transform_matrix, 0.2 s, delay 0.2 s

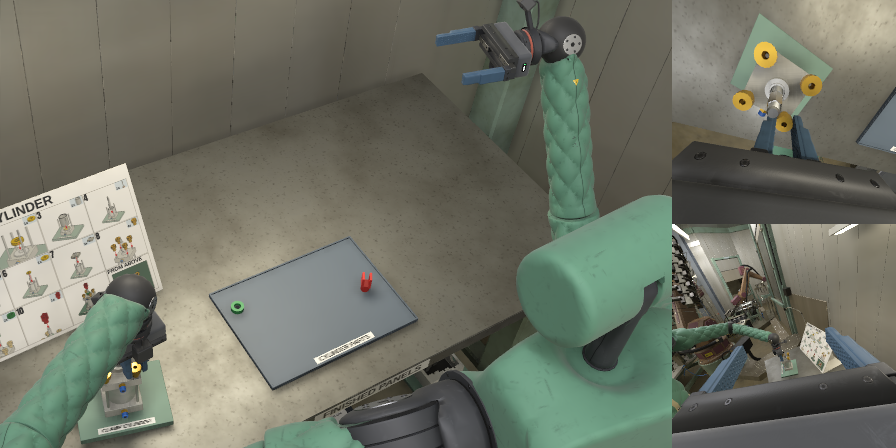R 731 -159 681, 7 99 -7, 100 -8 -6, 110. L 615 460 156, 0 0 -100, 26 -97 0, 21. Base. Camera -383 644 1656, 60 -33 -73, -37 -92 12
right matrix: 0.061 0.996 0.073 0.731 0.068 -0.077 0.995 -0.159 0.996 -0.055 -0.072 0.681; gripper: 0.110
left matrix: 0.966 0.259 -0.001 0.615 0.259 -0.966 0.002 0.460 -0.001 -0.003 -1.000 0.156; gripper: 0.021
base: 0.000 0.000 0.000

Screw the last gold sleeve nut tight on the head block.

right matrix: 0.060 0.996 0.073 0.731 0.067 -0.077 0.995 -0.159 0.996 -0.055 -0.071 0.681
left matrix: 0.965 -0.263 -0.001 0.616 -0.263 -0.965 0.002 0.460 -0.001 -0.001 -1.000 0.156; gripper: 0.036
